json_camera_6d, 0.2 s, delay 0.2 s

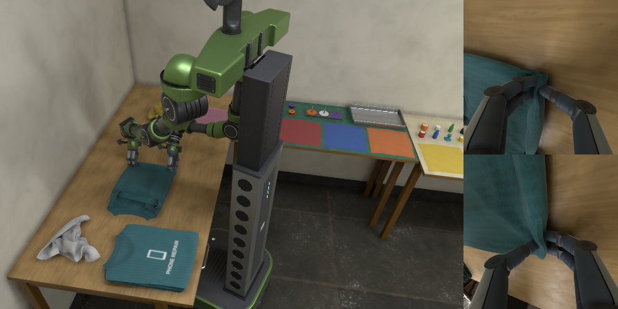R -314 78 1935, -10 94 33, 17 -31 93, 5, tips 0 -9 141, 12 12 144, -12 13 144. L -521 47 1955, -9 94 34, 10 -33 94, 3, tips 0 6 139, 12 -14 145, -12 -14 144. Base. Camera 2113, 5 -76 -65
{"right": {"position": [-0.314, 0.078, 1.935], "rotation": [-0.981, -0.146, 0.125, 0.166, -0.314, 0.935], "gripper": 0.005, "thumb": [0.000, -0.009, 0.141], "index": [0.012, 0.012, 0.144], "middle": [-0.012, 0.013, 0.144]}, "left": {"position": [-0.521, 0.047, 1.955], "rotation": [-0.991, -0.120, 0.059, 0.096, -0.330, 0.939], "gripper": 0.003, "thumb": [0.000, 0.006, 0.139], "index": [0.012, -0.014, 0.145], "middle": [-0.012, -0.014, 0.144]}, "base": [0.000, 0.000, 0.000]}

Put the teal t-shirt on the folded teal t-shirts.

{"right": {"position": [-0.314, 0.080, 1.934], "rotation": [-0.981, -0.145, 0.125, 0.162, -0.279, 0.946], "gripper": 0.000, "thumb": [0.000, 0.006, 0.134], "index": [0.012, -0.001, 0.139], "middle": [-0.012, 0.000, 0.139]}, "left": {"position": [-0.520, 0.050, 1.954], "rotation": [-0.991, -0.123, 0.057, 0.091, -0.288, 0.953], "gripper": 0.000, "thumb": [0.000, -0.006, 0.135], "index": [0.012, 0.003, 0.139], "middle": [-0.012, 0.000, 0.140]}, "base": [0.000, 0.000, 0.000]}
